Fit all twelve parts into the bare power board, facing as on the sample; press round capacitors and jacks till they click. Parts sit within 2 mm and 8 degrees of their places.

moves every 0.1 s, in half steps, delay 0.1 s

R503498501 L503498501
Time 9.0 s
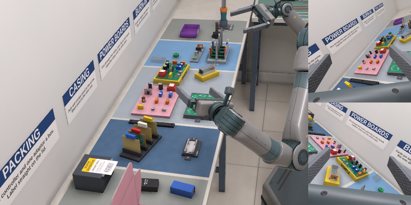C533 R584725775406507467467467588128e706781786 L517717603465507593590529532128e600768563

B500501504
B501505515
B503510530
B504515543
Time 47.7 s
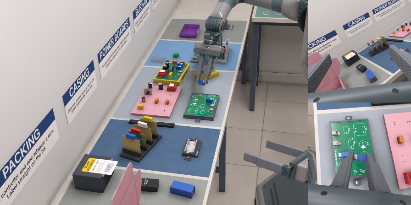C533 R533761691475585454412500548028e590692796 L555717510423507564563528572128e648769516

R542562492500466500500e499526498
R526568495499478498500e497532497
R513560499
R504538500500496500500
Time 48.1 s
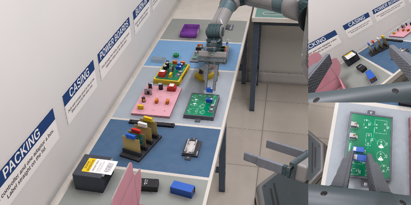C533 R540772689486585449404500528028e590696796 L555717510423507564563528572128e648768516

hold
hold
hold
R503504501
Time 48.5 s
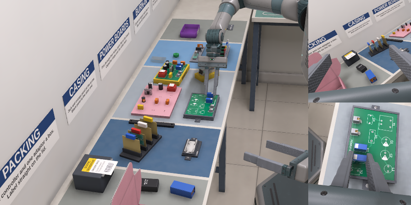C533 R541777689487585449403500526028e589699795 L556717510423507564563528572128e648768516

R503508501
R503510503500502500500
R501508502
R501506502
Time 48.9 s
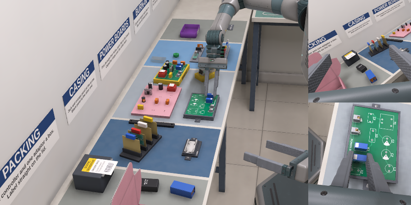C533 R541778689486585449404501527028e590700795 L555717510423507564563528572128e648768516

R501506502
R503508501
R503510501
hold
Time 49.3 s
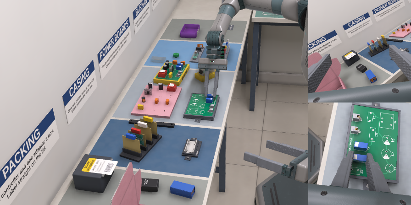C533 R541779689486585449404500527028e590700795 L556717510423507564563529572128e648768516

R503510501500500500500
hold
hold
hold
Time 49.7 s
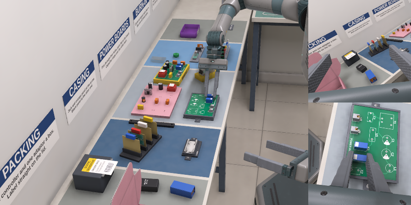C533 R541779689485585449404500527028e590701796 L556717510423507564563528572128e648768516

R503514501
R503518501
R503522501
R503524501
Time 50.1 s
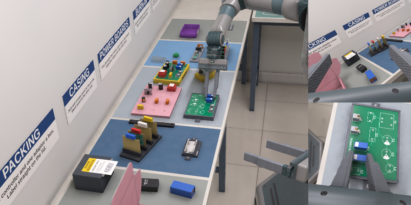C533 R541780689485584448404499527028e590701796 L556717510423507564563528572128e648768516

R503524503
R503526503
R503528503
hold
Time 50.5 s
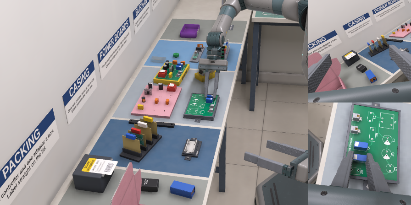C533 R541780689485584448404500527028e590702796 L556717510423507564563529572128e648768516

hold
R503520503
R503514503
R503506503
R503500503504500498511
hold
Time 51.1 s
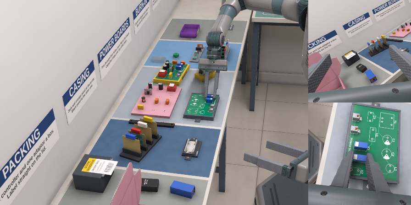C533 R541780689485584448404500527028e590702796 L556718510423507564563528572128e648768516

hold
hold
R503496501
hold
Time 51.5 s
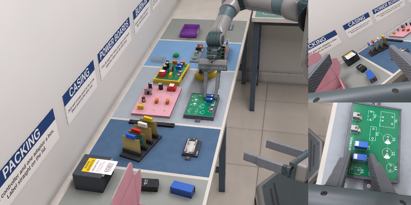C533 R541780689486585449404500527039e590701795 L555717510423507564563528572128e648768516

hold
hold
R502478499
R500454500e499472503
R494420505e503456507
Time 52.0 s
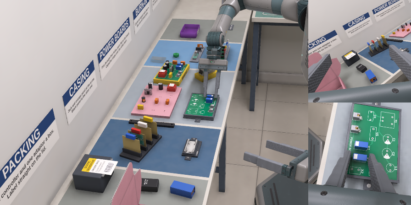C533 R541779689486585449404500527039e590701795 L555717510423507564563528572128e648768516

R483400512e503444507 Le500502500
R459398525
R432412539500498500497
R408438554
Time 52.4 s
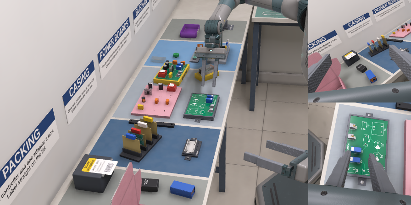C533 R538763691485585449404500527039e591692797 L556717510423507564563528572128e648768516

R395458560
R389478565
R389490565e469504479
R387498566e464506472
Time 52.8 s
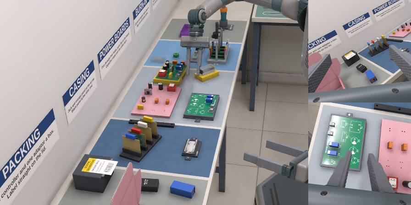C533 R520755701487585449403500526036e588689795 L555717510423507564563528572128e648768516

R387504566e459508466
R387516566e453516459
R392528563
R406552555
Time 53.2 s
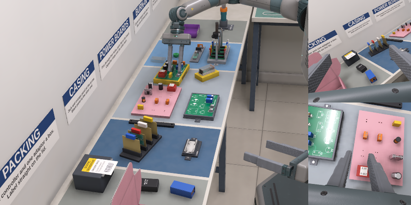C533 R499755712487585449403501526036e581691789 L555717510423507564563528572128e648768516

R426572544
R456578529
R481568515
R498542505
